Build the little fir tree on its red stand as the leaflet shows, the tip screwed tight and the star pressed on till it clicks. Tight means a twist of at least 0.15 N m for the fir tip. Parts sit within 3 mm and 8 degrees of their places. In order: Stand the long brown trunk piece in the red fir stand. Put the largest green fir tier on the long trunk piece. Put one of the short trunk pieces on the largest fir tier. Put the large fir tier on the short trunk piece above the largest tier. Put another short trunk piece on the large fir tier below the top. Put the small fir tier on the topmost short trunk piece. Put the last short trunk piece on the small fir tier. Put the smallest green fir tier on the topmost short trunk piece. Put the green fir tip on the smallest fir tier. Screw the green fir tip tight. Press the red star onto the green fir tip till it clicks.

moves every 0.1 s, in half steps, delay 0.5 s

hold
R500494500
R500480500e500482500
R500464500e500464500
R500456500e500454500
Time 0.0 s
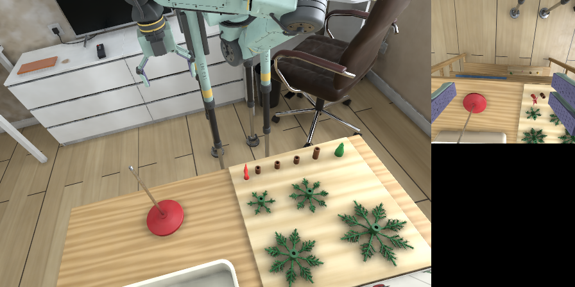C548 R448601408500600500597500526120e535563403

R500458500e500456500
R500468500e502464499
R500484500
hold
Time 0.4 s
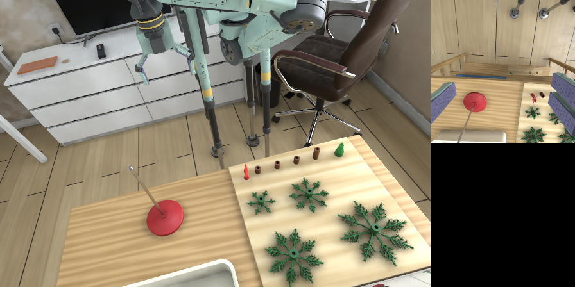C548 R448597408500600500597500526120e535559403

hold
hold
hold
R510502498503496501460e509510495
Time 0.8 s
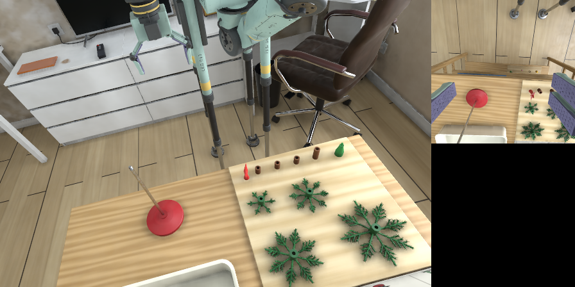C548 R448591408500600500597500526120e535552403

R522508496504492500460e519526488
R542516493508484503460e539550485
R560524488510476505460
R577530483513470506460
R588536484515466507460
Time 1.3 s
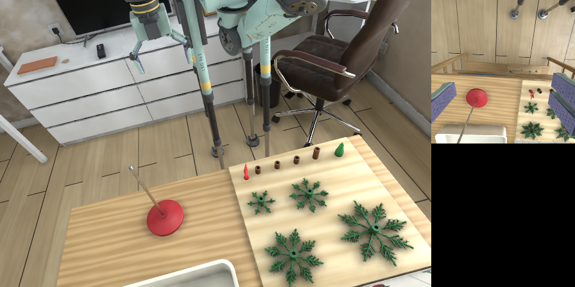C548 R448591408500600500597500526120e536553403

R592540484516464509460e601554558
R592540482516464509460e600552571
R592542482516464509467e590558573
R589544481514464510500e581568572
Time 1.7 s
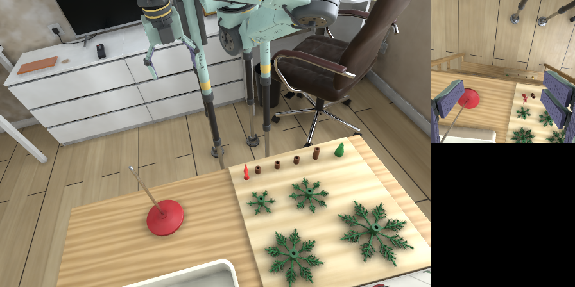C548 R458594406497600506592501539095e548563403

R587542482512466510500e573558586
R590544483513464512500e566556595
R587544482511464513500e556562592
R589546481509464514500e547570591
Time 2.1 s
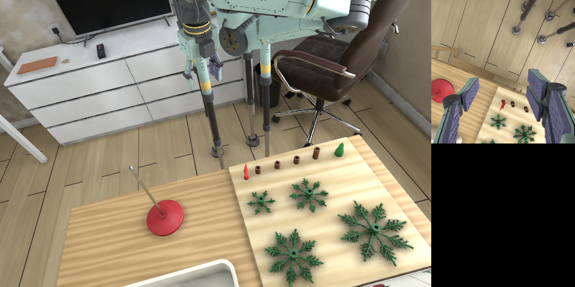C548 R477603403487598515579501561059e569576416

R589548481508464514500e536570589
R587546482508464514500
R585548483508464514500
R587550480506464515500
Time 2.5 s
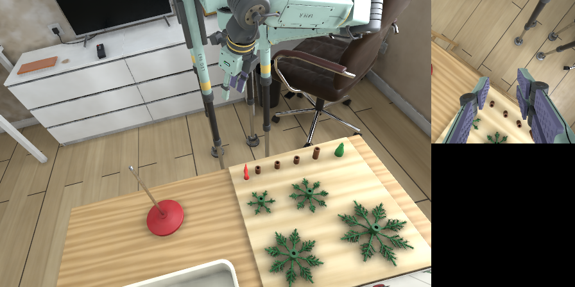C548 R495612399474594520561500579040e583589435

R585550481504464516500
R585552481504464516500
R587554480504464516500
R587554480502464516500
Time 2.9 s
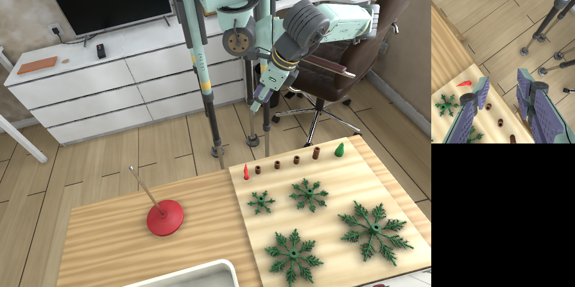C548 R513622395458589517538500592040e589605453

R583554481500464517500
R581556482497464516500e485548557
R573554483497468514500
R561546485498472511500
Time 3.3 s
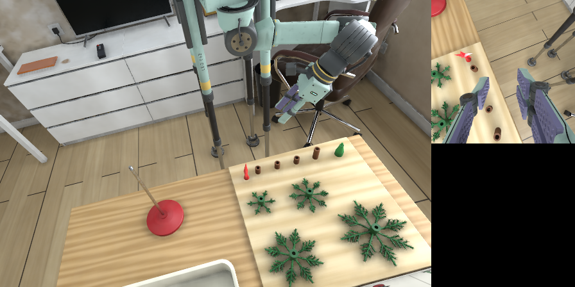C548 R531633391444583507513500599040e590619468

R543534490498480507500
R526520494500486504500
R512510498
hold
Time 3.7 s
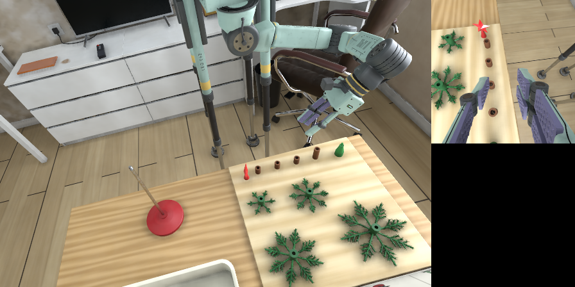C548 R548644387434575492488500599040e587629479

hold
hold
R492510497500500500491
R486522492
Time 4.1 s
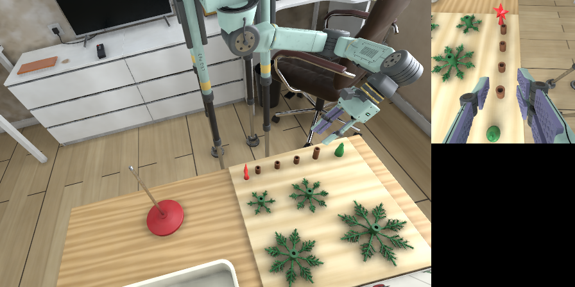C548 R556650385431571482474500597040e585633482

R484542491
R486554492
R492552495
R497540497
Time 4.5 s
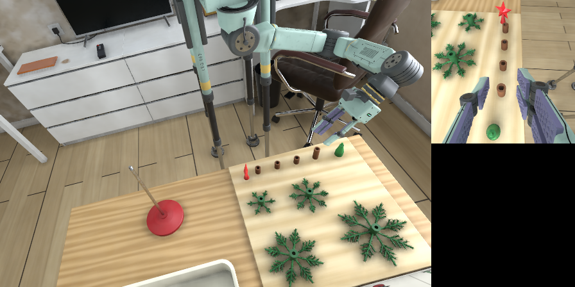C548 R556651385432571482474500597039e585634482

R500526500
R500520500
hold
R500504500
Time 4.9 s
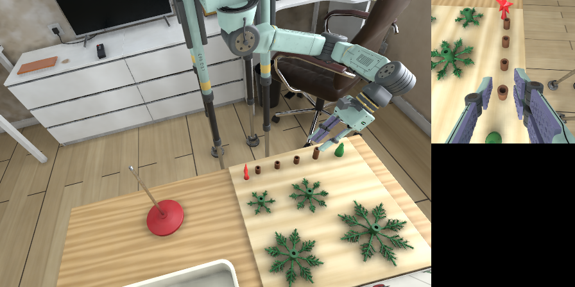C548 R553660384431571482474499597031e583639481

hold
R501500502500500500470
hold
R500500500
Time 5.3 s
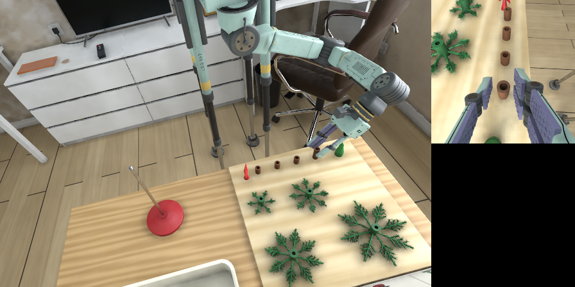C548 R553665383431571482474500597031e582641482

hold
hold
hold
hold
hold
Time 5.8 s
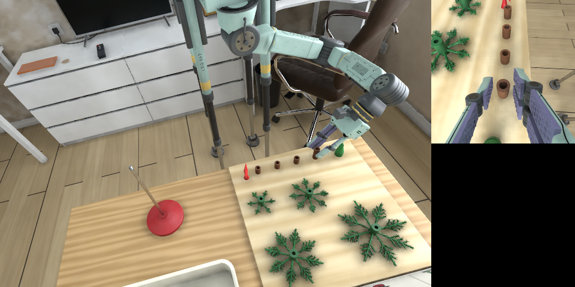C548 R553665384432571482474500597020e582641482

hold
hold
R500486500
R500470500
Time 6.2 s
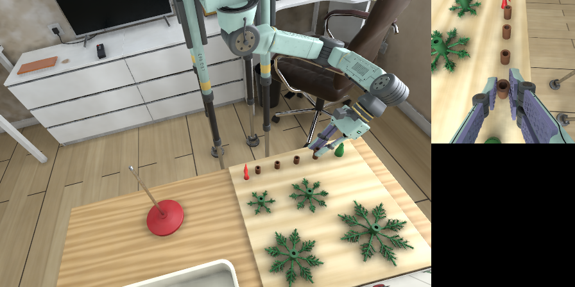C548 R553665384432571482474500597016e582641482

R500446500
R500430500
R500434500
R498452501
R500476500
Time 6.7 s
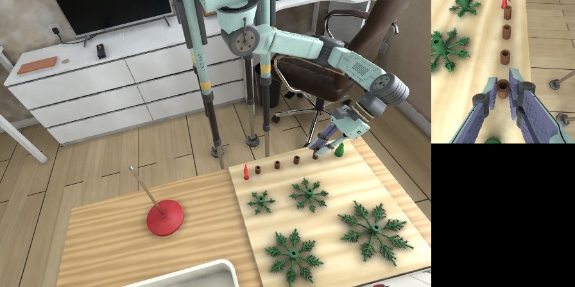C548 R553663384431571482474500597016e583640482

hold
R500500500
hold
R497498499
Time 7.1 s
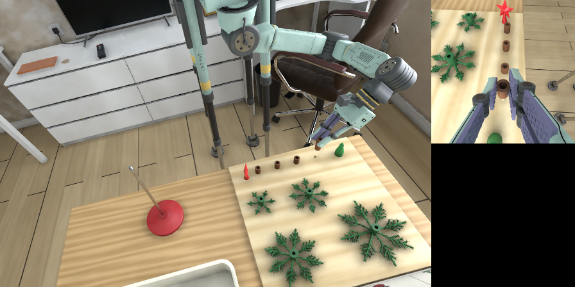C548 R553651384432571482474500597016e585633480

R490492495
R477480491
R456464485
R438450477
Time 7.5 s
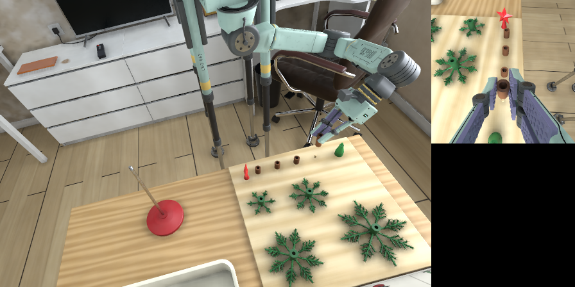C548 R553649384431571482474500597016e585633480

R421444472
R413440469498500501500
R409442468
R409444468
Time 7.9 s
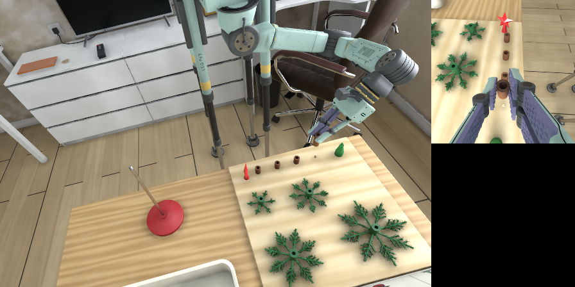C548 R548645382432571482474500597016e586631478

R408446466
R408448466
R406450465
R406452467
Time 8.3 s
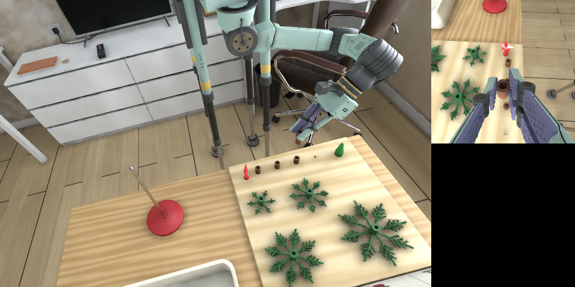C548 R531633376432571482474500597016e589625468

R406454467e489448427
R404454466
R403454464
R403456464
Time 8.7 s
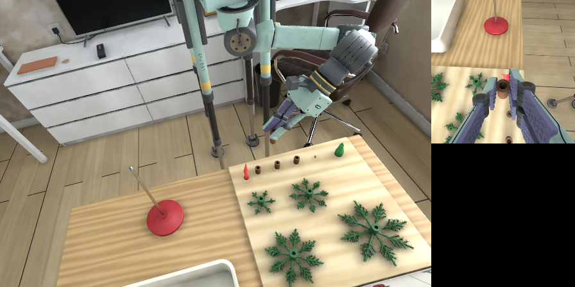C548 R511622369432571482474500597016e589616454

R405458463
R403458464
R403460464
R402460462
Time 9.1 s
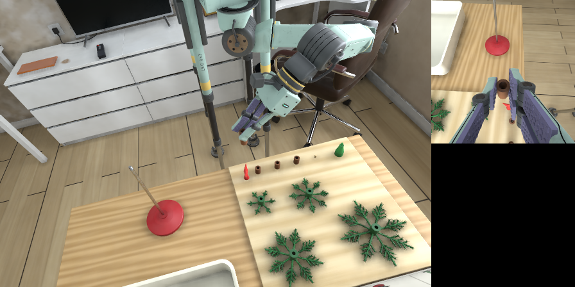C548 R491612362432571482475500597016e585604437

R403462464
R403462464
R403464464
R402466462
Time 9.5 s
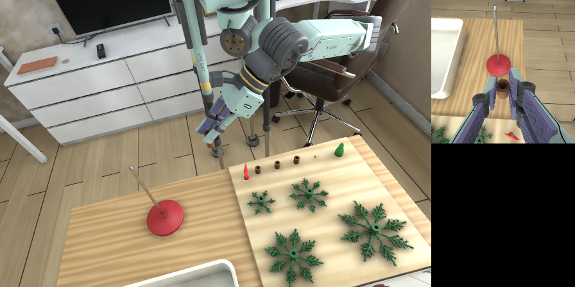C548 R471604355432571482475500597016e576593420

R400470461
R400476463
R410490466
R424508469
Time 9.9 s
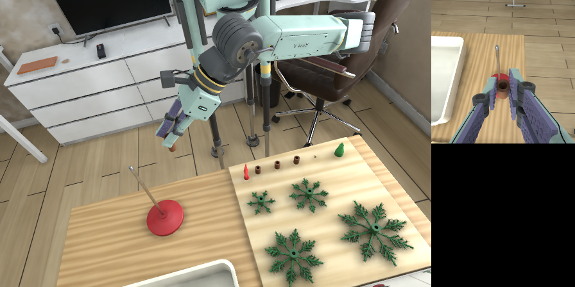C548 R450596348432571482475500597016e563583406

R447520478
R471524485
R491516493
hold
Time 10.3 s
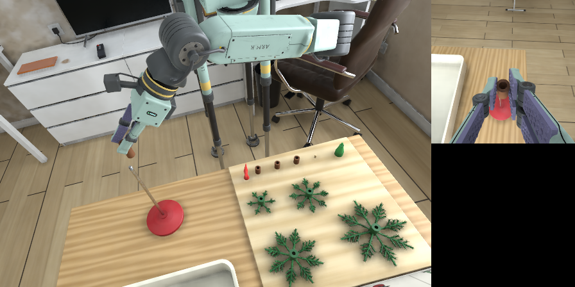C548 R430591340432571482475500597016e545576395

hold
hold
R509502501
R520502503
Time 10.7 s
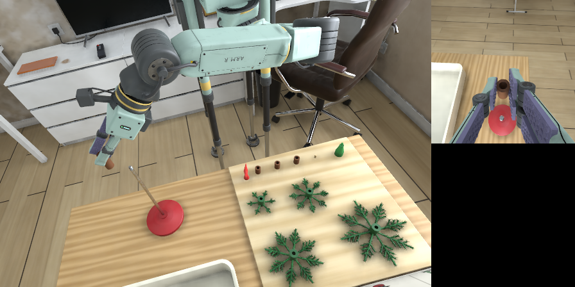C548 R422595337432571482474500597016e539577391

R533504507
R540504510
R536504510
R526504505
R514510503
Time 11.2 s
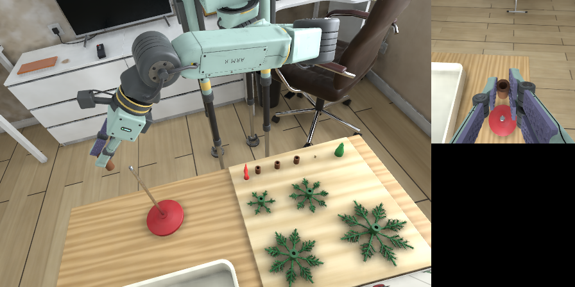C548 R424595337432571481474500597016e541577392

R506516500
R500522500
R498530501
R500550500
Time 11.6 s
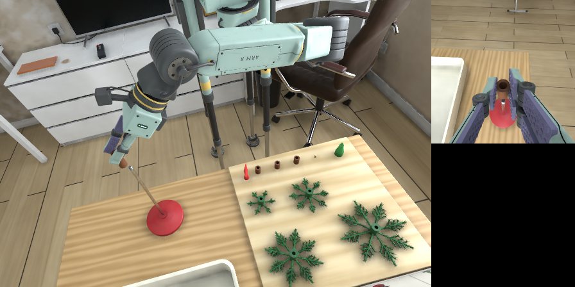C548 R430596339432570481474500597016e547579395

R502574499
R501592497
R500604500
R502606499
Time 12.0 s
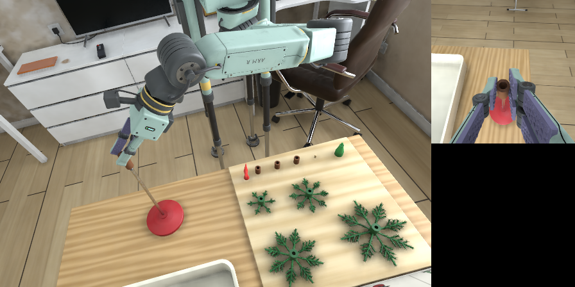C548 R431599339432571482474500597016e548581395

R502606499
R502608499
R500606500
R500604500
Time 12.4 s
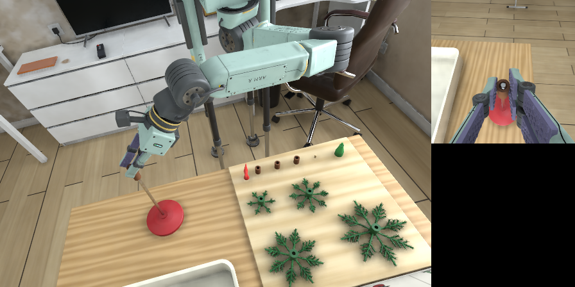C548 R431615339432571482474500597016e551589394

R502602499
R502584499
R502558499
R500536500
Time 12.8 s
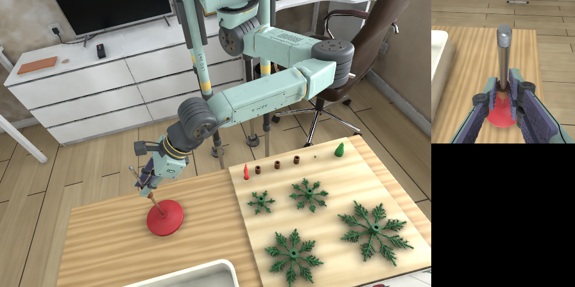C548 R431637339431571482474500597016e553599394

R500526500
R500512500
hold
hold
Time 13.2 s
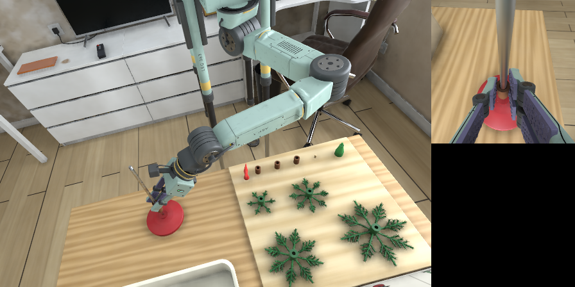C548 R431656339432571482474500597016e552607394

R502500499500500500516
hold
hold
hold
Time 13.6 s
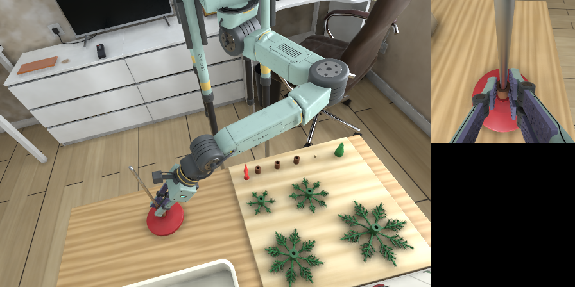C548 R431661339432571482474500597016e552609393

hold
hold
hold
hold
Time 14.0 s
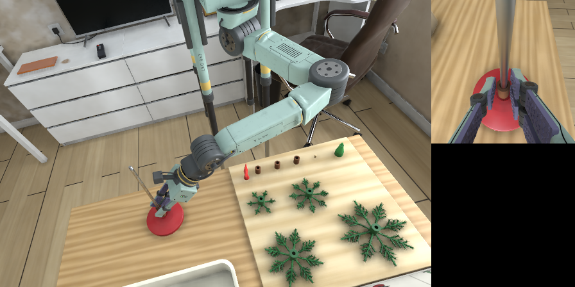C548 R432661339432571482474500597032e552609394

R503486501
R510470503
R533460509
R559460514500496500500
R581462516500486500500
R594464516502476499508
R605472507502468499500
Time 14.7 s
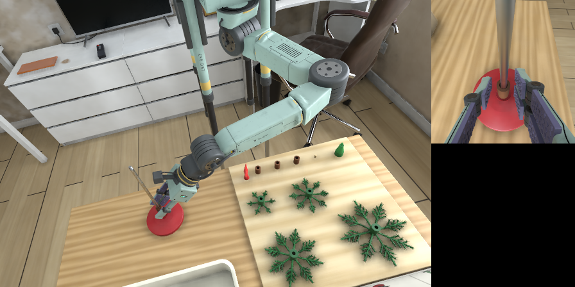C548 R432659339432571482474500597032e553607394

R614480497500464500500
R620488489500462500500
R618492483500462500500
R619494480500460500500
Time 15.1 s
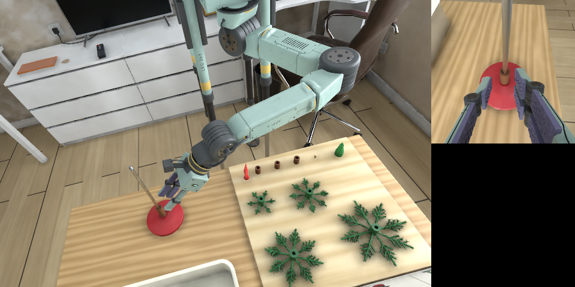C548 R448650343434571475465500594033e565601405

R619496480502462499500e534476573
R620496478502462499500e528478568
R618496479500460500500e522482562
R616496479500460500500e518486558
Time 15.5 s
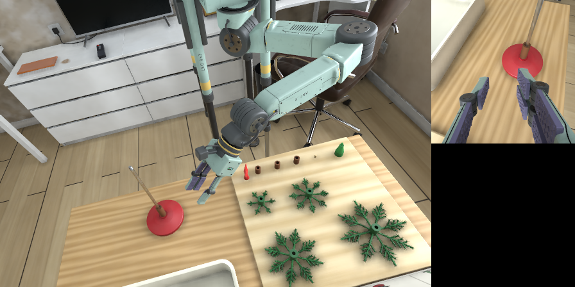C548 R469647341441571460444500583040e578595422

R618496479500462500500e514486553
R621496480500462500500e513492551
R621498480500460500500
R618500479500460500500
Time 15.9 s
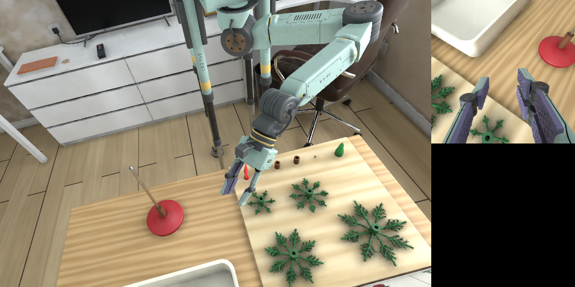C548 R497646336457571444421500561040e584591437

R619504480499460498500
R621506480499460498500
R621510480500460500500
R617516481500462500500e501504508
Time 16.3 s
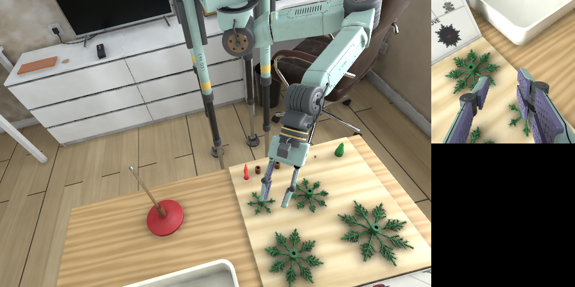C548 R521645332473571434407499537040e587590447

R617522481502462499500e502506506
R603524484501466497500
R585524487499470498500
R557520491499478498500
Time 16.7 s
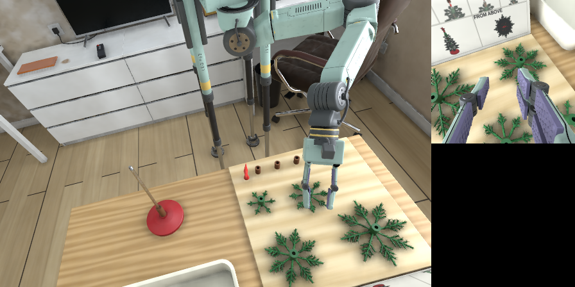C548 R543646328490571430401500514040e588591452

R536512495500486500500
R516504496
hold
hold
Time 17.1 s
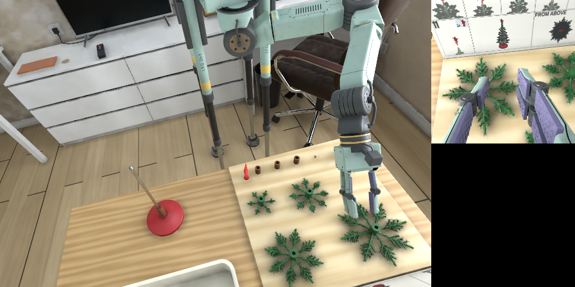C548 R566650325508571430401500488040e589594453

hold
hold
R500510494500500500492
R502524489
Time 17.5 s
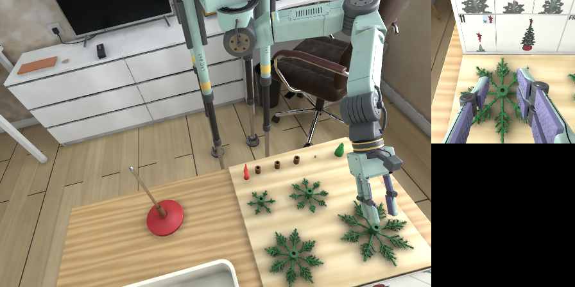C548 R573652324514571431402500480040e589595452

R504542488
R505552490
R500546496
R499536498e500514494
R500522500e500506500
